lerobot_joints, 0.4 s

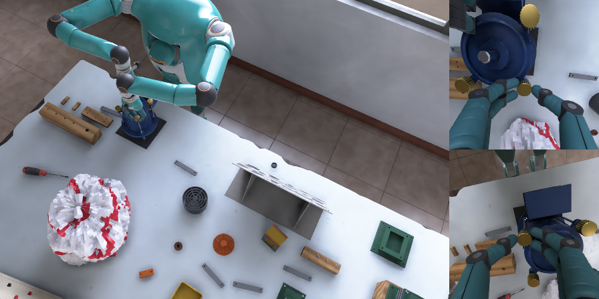R joints 98 47 -71 121 -85 90 -167, 343 -52 206, 0 -1 -100, 14 99 -1, 19, tips 0 -19 146, 12 18 147, -12 17 147. L joints 101 45 -75 100 -84 87 168, 444 49 207, 0 -1 -100, -1 100 -1, 20, tips 0 20 146, 12 -16 146, -12 -18 147. Torso joints 469. Base. Camera 1022 741 1529, -42 -19 -89, -48 88 4
{"right_j1.pos": 98.0, "right_j2.pos": 46.5, "right_j3.pos": -71.0, "right_j4.pos": 121.3, "right_j5.pos": -84.8, "right_j6.pos": 90.1, "right_j7.pos": -166.5, "right_grip.pos": 15, "right_thumb_x.pos": 0.0, "right_thumb_y.pos": -19.0, "right_thumb_z.pos": 146.0, "right_index_x.pos": 11.5, "right_index_y.pos": 18.0, "right_index_z.pos": 146.6, "right_middle_x.pos": -11.5, "right_middle_y.pos": 16.9, "right_middle_z.pos": 146.7, "left_j1.pos": 100.7, "left_j2.pos": 44.7, "left_j3.pos": -75.5, "left_j4.pos": 100.4, "left_j5.pos": -83.8, "left_j6.pos": 86.9, "left_j7.pos": 167.6, "left_grip.pos": 16, "left_thumb_x.pos": 0.0, "left_thumb_y.pos": 20.2, "left_thumb_z.pos": 145.7, "left_index_x.pos": 11.5, "left_index_y.pos": -16.4, "left_index_z.pos": 146.3, "left_middle_x.pos": -11.5, "left_middle_y.pos": -17.8, "left_middle_z.pos": 146.5, "t1.pos": 469.4, "forward.pos": 0.0, "left.pos": 0.0, "turn_left.pos": 0.0}

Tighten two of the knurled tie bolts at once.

{"right_j1.pos": 98.0, "right_j2.pos": 46.4, "right_j3.pos": -71.0, "right_j4.pos": 121.2, "right_j5.pos": -84.8, "right_j6.pos": 89.9, "right_j7.pos": -165.5, "right_grip.pos": 1, "right_thumb_x.pos": 0.0, "right_thumb_y.pos": -8.6, "right_thumb_z.pos": 141.8, "right_index_x.pos": 11.5, "right_index_y.pos": 10.7, "right_index_z.pos": 144.1, "right_middle_x.pos": -11.5, "right_middle_y.pos": 9.2, "right_middle_z.pos": 143.9, "left_j1.pos": 100.7, "left_j2.pos": 44.7, "left_j3.pos": -75.4, "left_j4.pos": 100.4, "left_j5.pos": -83.8, "left_j6.pos": 87.0, "left_j7.pos": 166.6, "left_grip.pos": 1, "left_thumb_x.pos": 0.0, "left_thumb_y.pos": 4.3, "left_thumb_z.pos": 139.3, "left_index_x.pos": 11.5, "left_index_y.pos": -5.7, "left_index_z.pos": 142.6, "left_middle_x.pos": -11.5, "left_middle_y.pos": -6.5, "left_middle_z.pos": 142.6, "t1.pos": 469.4, "forward.pos": -0.1, "left.pos": -0.1, "turn_left.pos": 0.0}
